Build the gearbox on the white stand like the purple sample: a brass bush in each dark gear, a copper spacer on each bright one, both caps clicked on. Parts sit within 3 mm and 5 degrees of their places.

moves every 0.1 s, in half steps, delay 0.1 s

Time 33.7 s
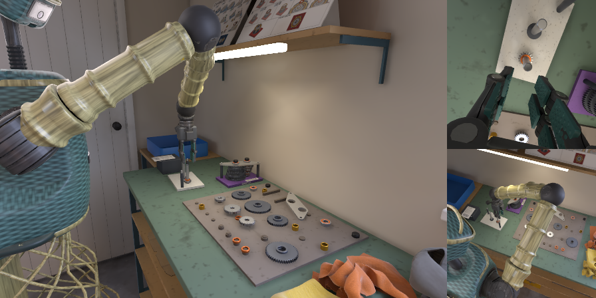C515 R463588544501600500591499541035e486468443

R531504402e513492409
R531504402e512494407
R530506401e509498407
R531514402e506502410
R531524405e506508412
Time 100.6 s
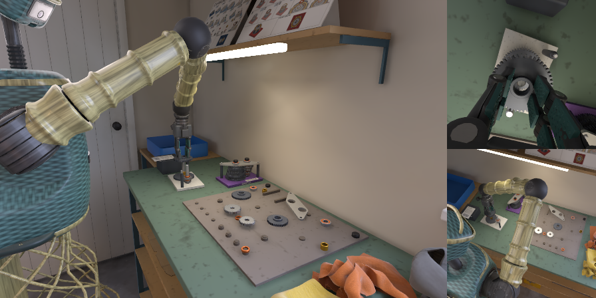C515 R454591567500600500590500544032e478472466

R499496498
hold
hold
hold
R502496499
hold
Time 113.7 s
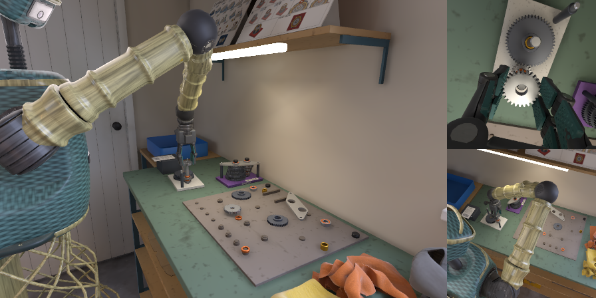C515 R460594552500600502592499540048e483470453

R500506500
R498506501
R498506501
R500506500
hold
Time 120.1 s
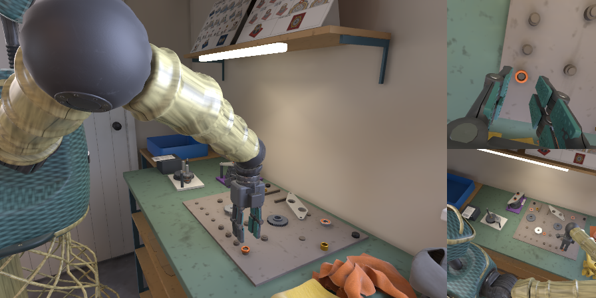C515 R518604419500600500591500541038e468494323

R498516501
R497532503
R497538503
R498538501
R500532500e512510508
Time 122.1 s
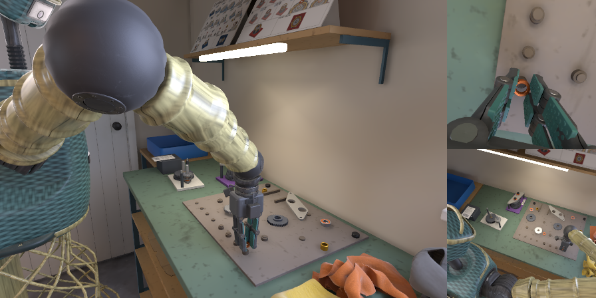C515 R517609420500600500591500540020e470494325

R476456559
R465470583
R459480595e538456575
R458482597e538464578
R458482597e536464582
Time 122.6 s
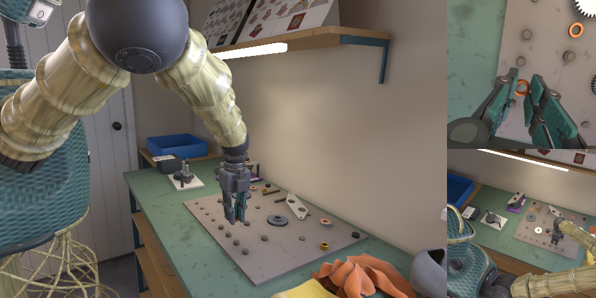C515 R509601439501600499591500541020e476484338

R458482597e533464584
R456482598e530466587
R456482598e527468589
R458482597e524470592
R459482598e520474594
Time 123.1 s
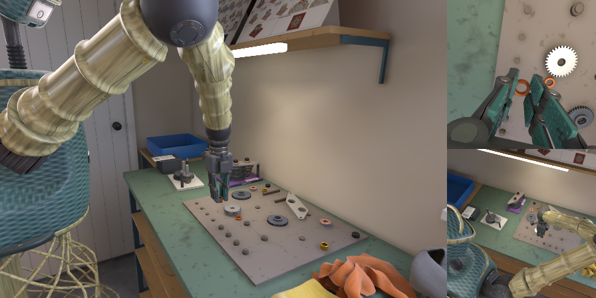C515 R496595468501600499591500540020e486472369

R459482598e516476593
R458482597e512478594
R459480598e509480593
R459482598
R458486597501500502500
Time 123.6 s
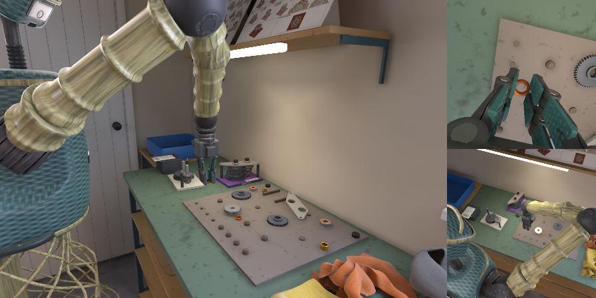C515 R485591495501600499591500540020e489465396

R459486598e501492592
R459488598e501498590
R461492597e496498593
R459496598e493500596
R457498600e490504596
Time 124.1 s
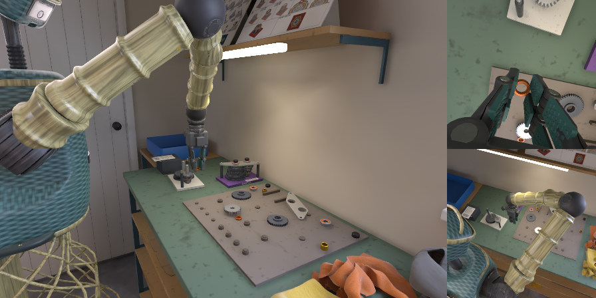C515 R473588522500600499591500540020e487464423

R458498597e488506593
R461498594e485508590
R463500587e485510580
R467502576
R477508560
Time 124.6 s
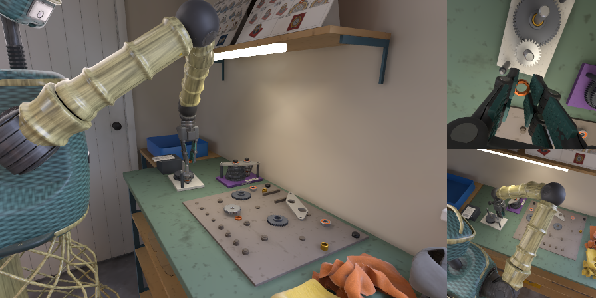C515 R462588546501600499591500540020e483466447

R485516541
R491522520501500502500
R496520508
R500512500
hold
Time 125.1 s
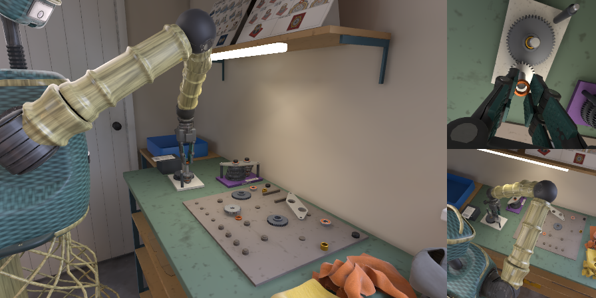C515 R460593552500600500591500540020e482469454

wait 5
R500500500
hold
hold
R500504500
R500508500
R500510500
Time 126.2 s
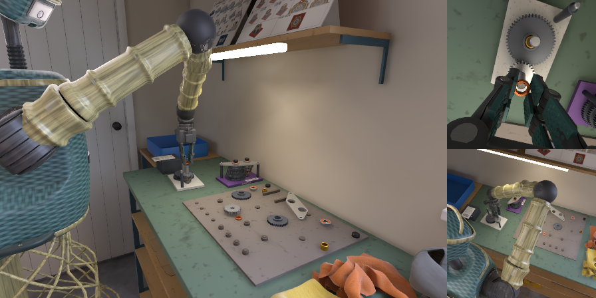C515 R460593552500600500591500540020e482469455

R498508501
R497506500
R499506498e504506499
R500504500e506506498
hold
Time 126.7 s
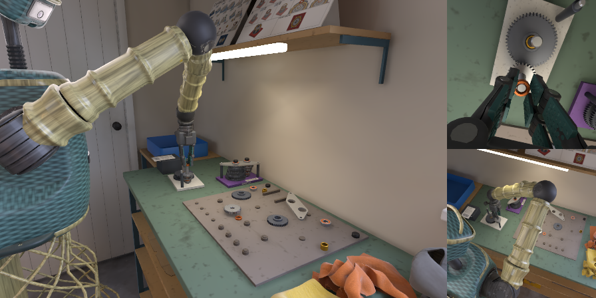C515 R460596552500600500591500541020e483471455

hold
hold
R499520498
R500540500
R498544501
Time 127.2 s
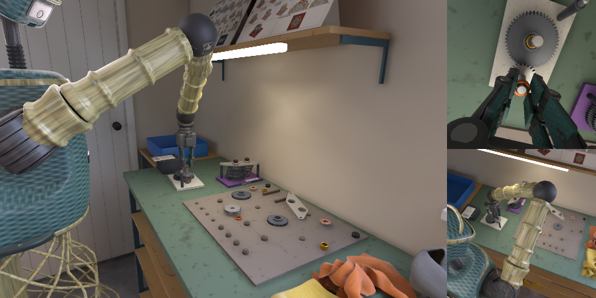C515 R460600552500600500591500540020e483472457

R500536500e505518512
R499522498502500499500e505514506
R499512498
R500506500
hold
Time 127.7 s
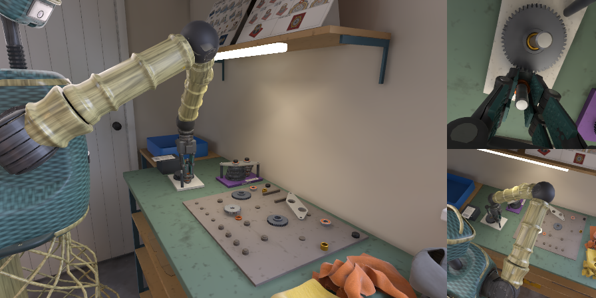C515 R460605552500600500591500540020e484475459

hold
R498502501500500500512
hold
hold
hold
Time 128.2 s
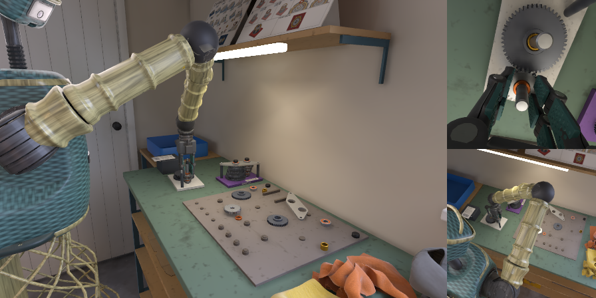C515 R460606552501600500591500540032e484475459

R500488500
R500464500
R500440500
R502426499e495468465
R511434488500500500503
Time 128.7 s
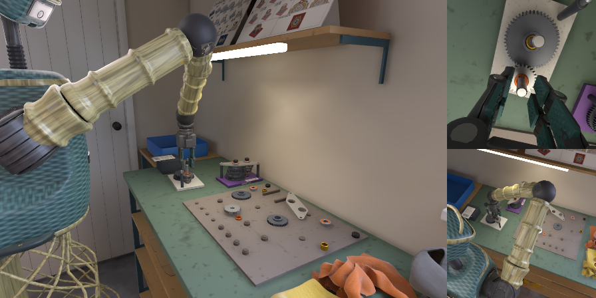C515 R460594552501600500591499540032e482470454

R527456470
R545480450
R561496432e528502423
R572502420e531508412
R575504418e526508412
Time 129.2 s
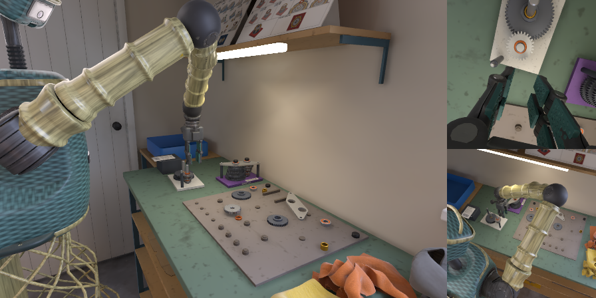C515 R474588537500600500592500540034e487467436

R573504419e521508413
R572502420e517508414
R573504419e514510413
R573506419e512514417
R573508419e510516417
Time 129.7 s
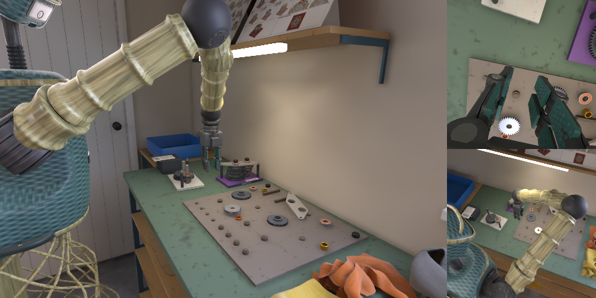C515 R494590515500600501592500540035e492470411

R573510419e507516420
R573512419e506518422
R573512419e503520425
R572512420e502522426
R573512419e499524429
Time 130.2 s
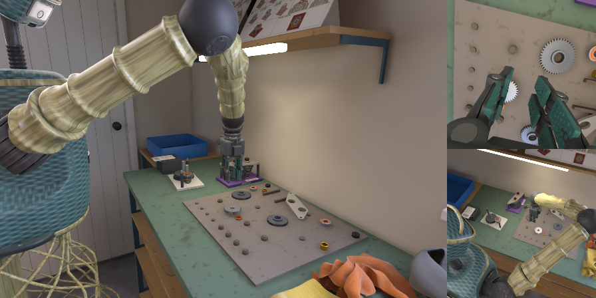C515 R512593494500600500591500540035e494475393

R573512419e498524434
R572514420e496526436
R572512420e496526439
R573514419e494526443
R573512419e493524447
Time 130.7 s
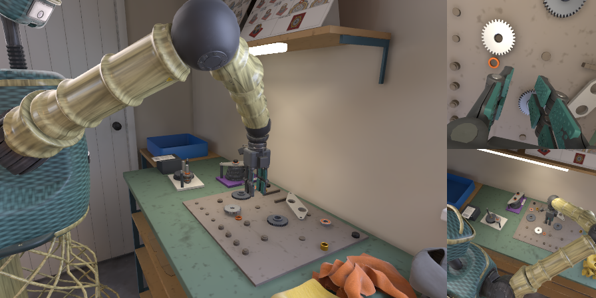C515 R535596470499600500591500540035e493484371

R572512420e493526451
R572512420e493526454
R572512420e494526458
R572512420e495526463
R572514420e496528467
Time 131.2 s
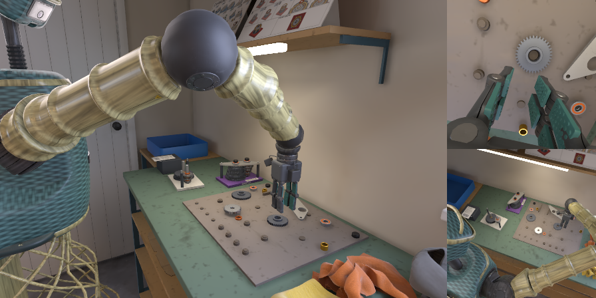C515 R555600447499600500591501541035e492492359

R572514420e496524473
R570512425e497524477
R561510432e499522483
R550508444e500518487
R537504460e501514492
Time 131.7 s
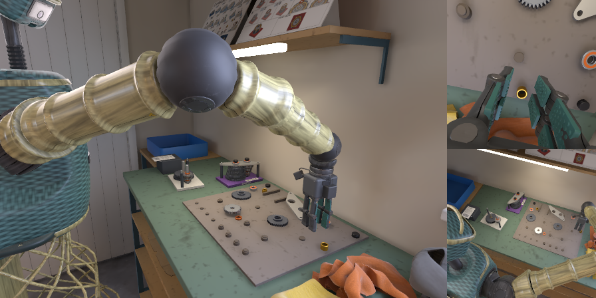C515 R573603428499600500591501540035e491499353

R524502475
R513502487
hold
hold
hold
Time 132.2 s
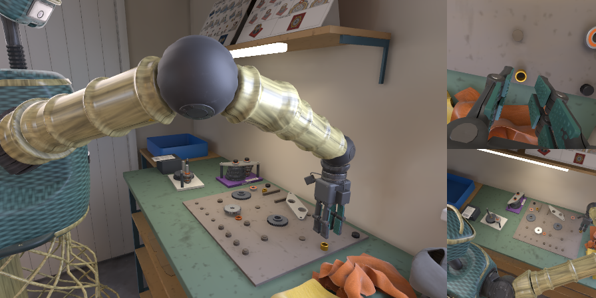C515 R576604424500600500591500540035e492500352

hold
hold
R498498504
hold
hold
hold
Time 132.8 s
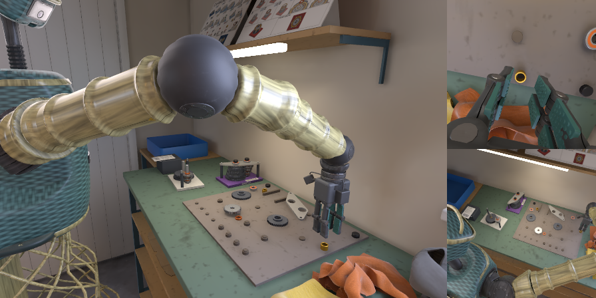C515 R576604424500600500591500540035e492500352

R497516500
R496536501
R496544501
R498540501
R498534501
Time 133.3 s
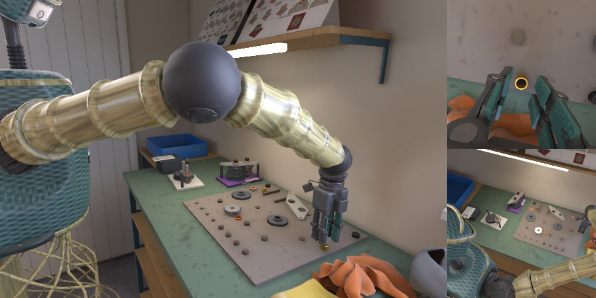C515 R576613424500600500591501540035e493503354

R498526501
R500514500
R500506500
hold
hold
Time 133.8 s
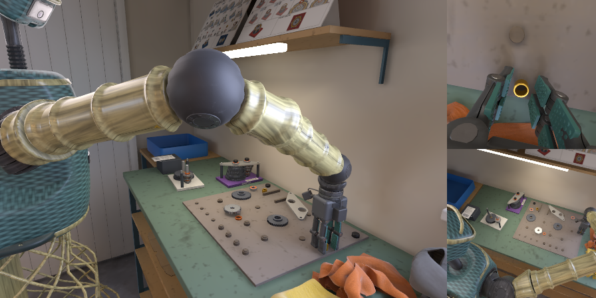C515 R576617424500600500591500540035e494504355

R498498501502500499465
hold
hold
hold
hold
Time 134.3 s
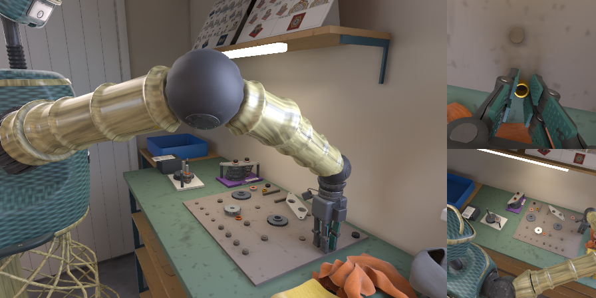C515 R576617424500600501591500540018e494504354

hold
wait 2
R498480501e496498493
R497460503e492488491
R487446513e489476493
R473442530e489468499
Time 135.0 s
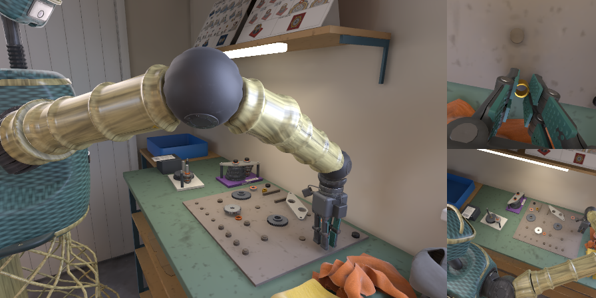C515 R575611424500600501591499540018e492501353

R455454555e494470508
R440470575498500501500e500472518
R431480583e503472526
R429482584e504470530
R428484585e505472535
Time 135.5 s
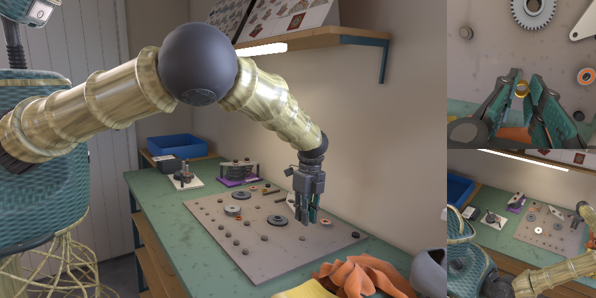C515 R561602442500600500591500540018e492493358

R428482585e505472537
R429484584e506472542
R429484584e506472545
R429482584e507474549
R429482584e506474552
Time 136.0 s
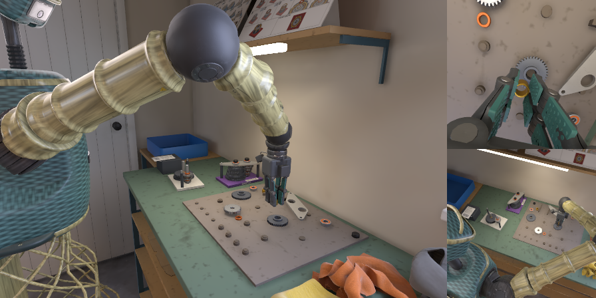C515 R541598465500600500592500540018e493485370

R428482585e506472557
R426482584e504472561
R429482584e502474563
R429484584e502476566
R429484584e502476568
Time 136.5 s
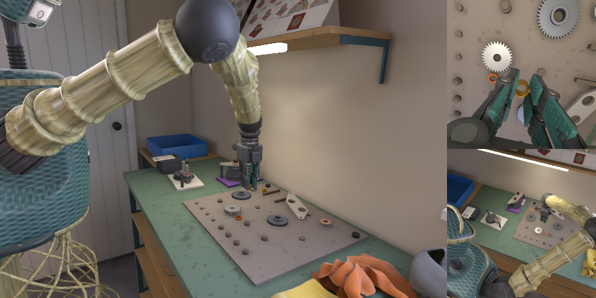C515 R522593488501600500592500540018e494477388

R429482584e499476571
R428482582e497480572
R428484582e495480576
R429486584e493482580
R429490584e492486582
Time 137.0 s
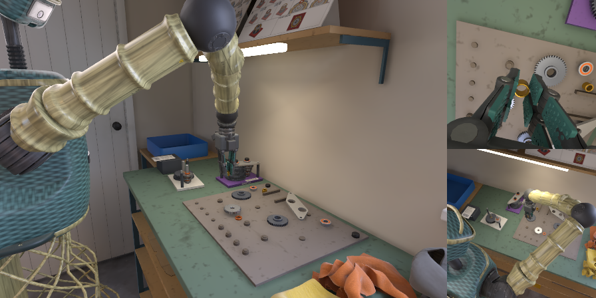C515 R502588511501600500592499540018e493471409

R428492585e489488584
R428494582e486490584
R428496582e484492585
R429498584e483496586
R429498584e479498587
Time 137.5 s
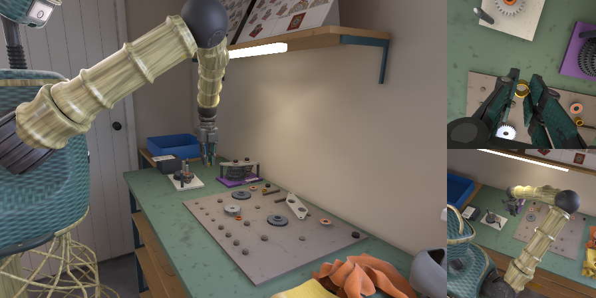C515 R482587534501600500592499540018e488468433

R428500585e476500587
R428498585e473502587
R429498581e473506584
R436500573
R444502567501500502500
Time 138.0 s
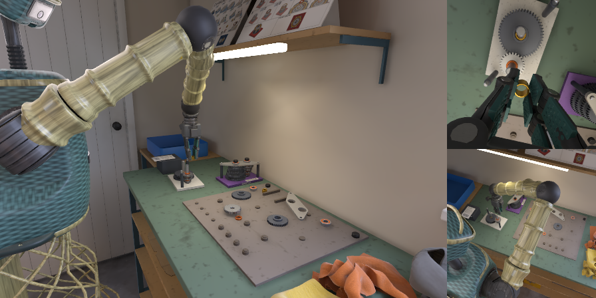C515 R463587557501600500592499540018e481468457

R455508552
R466516538
R484520521e496516524
R495520507
R500512500
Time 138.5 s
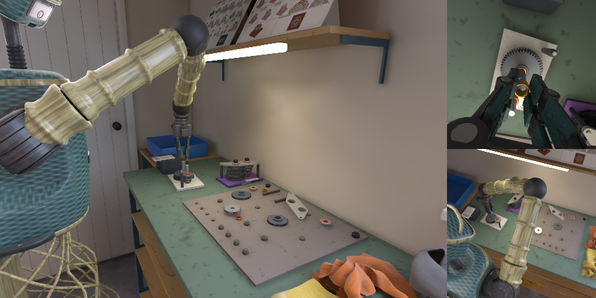C515 R454591568500600500592500540018e477471467

hold
hold
hold
hold
hold
R499500498
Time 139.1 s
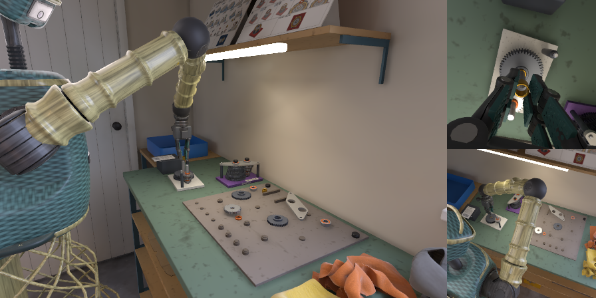C515 R454592567500600500592500540018e477471467

hold
R502500499
hold
hold
hold
R497504500
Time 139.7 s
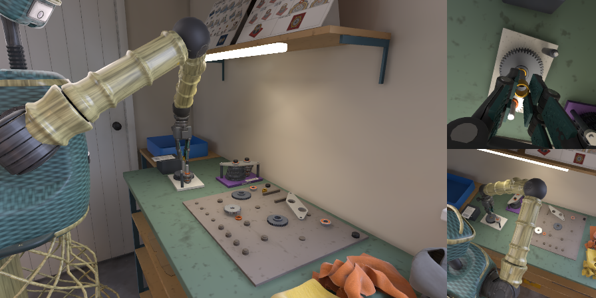C515 R454592567500600500592500540018e477471467

R497508500
R500510500
R500508500
R500508500
R499506498
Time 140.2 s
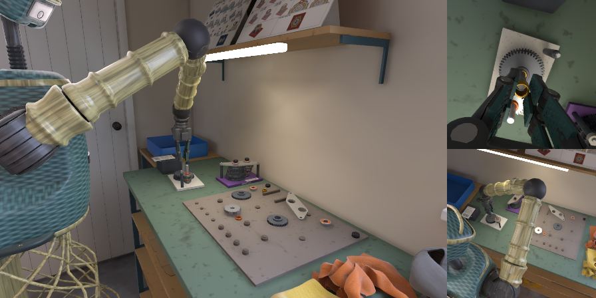C515 R454594567500600500592500540018e477472468

hold
hold
R499524498
R500546500e507526518
R498554501e508530519
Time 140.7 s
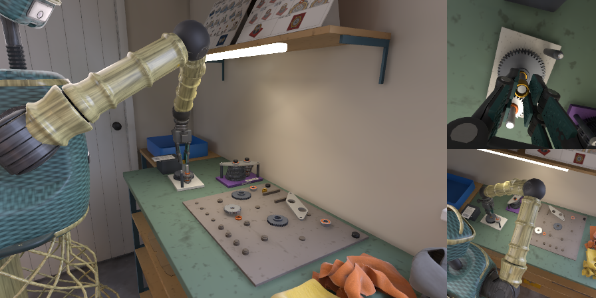C515 R454599567500600501592499540018e478475470

R500546500e505526519
R499530498
R499516498
hold
R500502500
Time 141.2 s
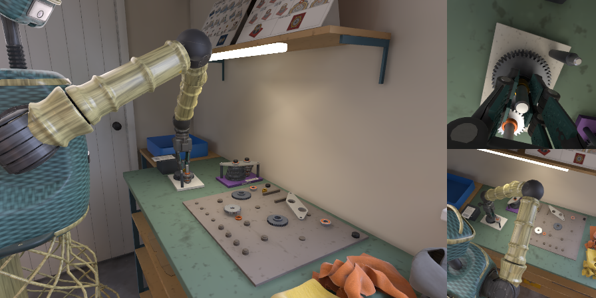C515 R454607567500600501592500540018e478479473

hold
hold
R498502501500500500511
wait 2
R500500500
R499488498
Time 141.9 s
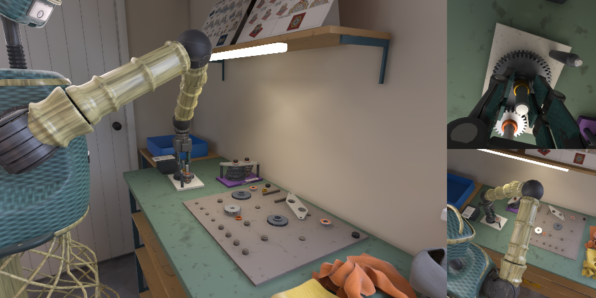C515 R454607567500600500592500540030e478479473

R499466498
R500442500e498474478
R500426500e496468473
R508430494498500501517e497470468
R519446485e505478465
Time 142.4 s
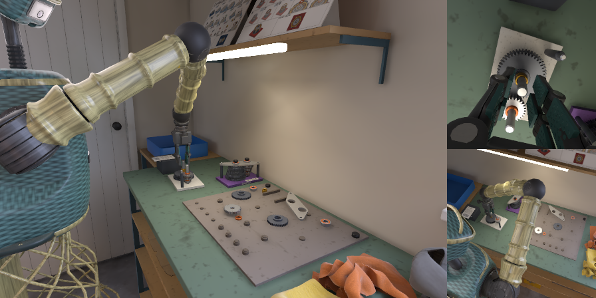C515 R454596567500600501592499540030e478473468

R538468471e516486456
R560488456500500500500e525496446
R574500445e532504438
R580502440e532506432
R581502438e531506431
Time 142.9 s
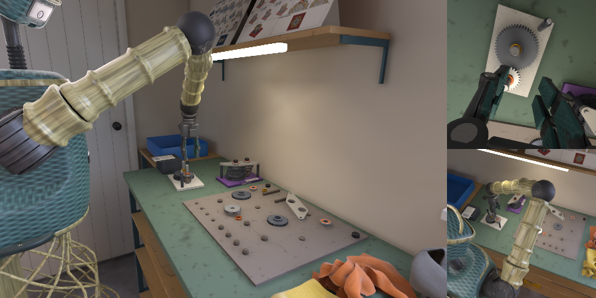C515 R468588556500600500592500540047e484470451

R581502438e530508432
R581504438e527508432
R581504438e525510433
R581502438e522512433
R581502438e519512435
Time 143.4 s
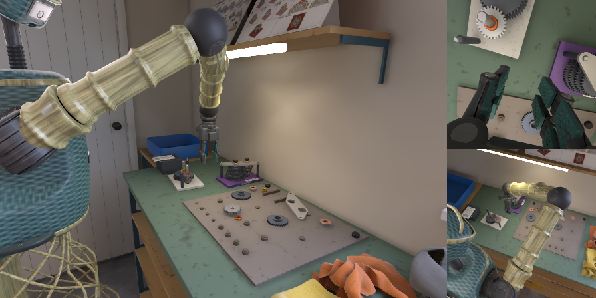C515 R489589541499600500592500540046e491473435

R581508438e517516439
R580518440e518520444
R574530445e519526454
R568542450e518530462
R554546458e517532473
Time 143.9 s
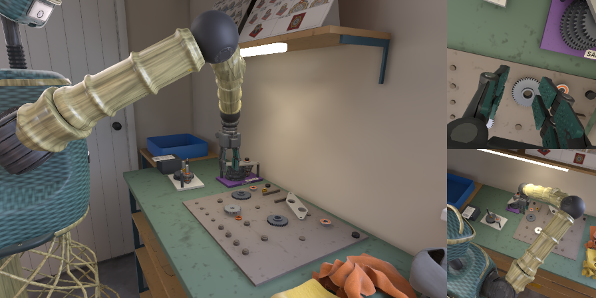C515 R511593524499600500592501540047e496478419

R540544470e513528484
R526534481e509520492
R514526489e507514496
R508514494500500497500e503506497
hold
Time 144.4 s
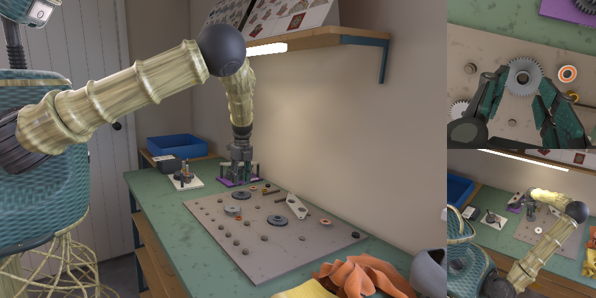C515 R521604516500600500591500540047e500485414

R500500500
hold
hold
R500516500
R501532502
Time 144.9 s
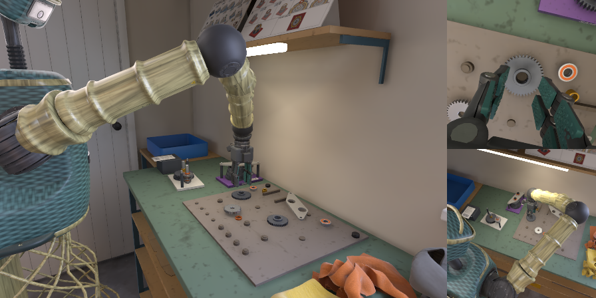C515 R521605516500600500592500540046e500486415

R501540502
R501538502
R500530500
R500522500
R500514500e506514501
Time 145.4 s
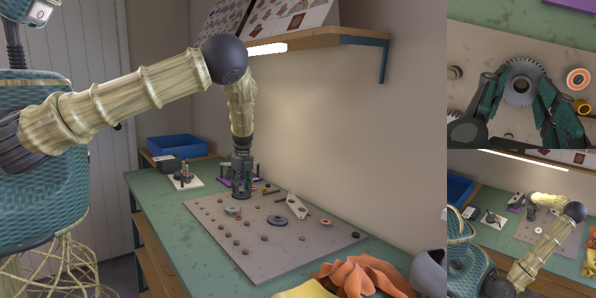C515 R522615516500600500591500540047e502490418

R498506501
R499502498
hold
hold
R500498503500500500460
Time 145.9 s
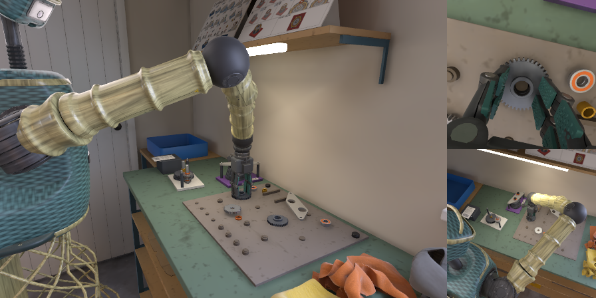C515 R522616516500600500591500540047e502491418

R500500500500500500460
R500500500500500500460
R500500500500500500468
hold
hold
R498482501
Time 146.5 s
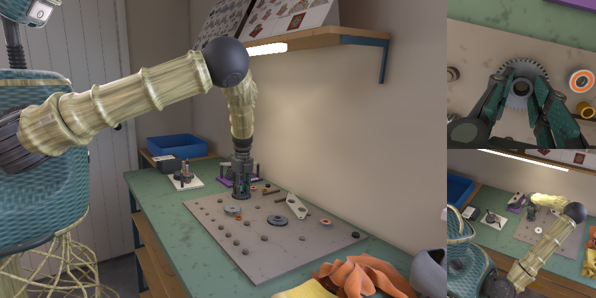C515 R522616516500600500591500540031e502491418

R498460501
R494440505
R486430509e488470489
R485438513
R485458513
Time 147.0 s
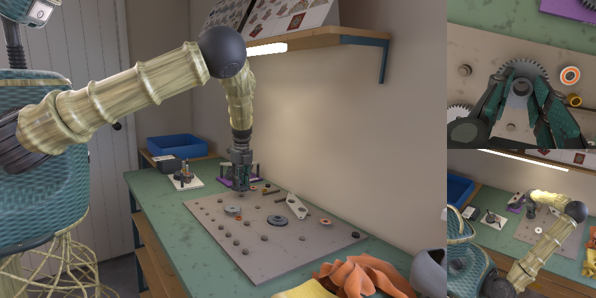C515 R520604517500600500592499540031e500485415

R486472511
R483476511
R472464520
R457452533500498500500
R438448548e481470531
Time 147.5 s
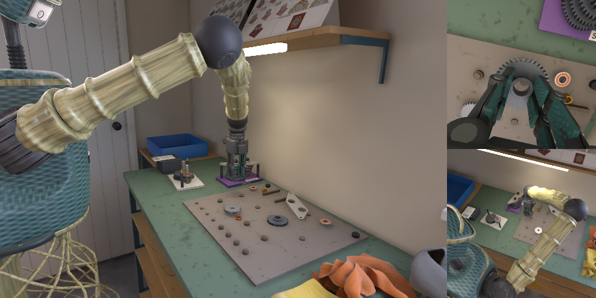C515 R515595521500600500592500540031e497480417

R425456556e481474544
R419470562e480476555
R414484563e481480562
R413492564500498500500e480486568
R412496567
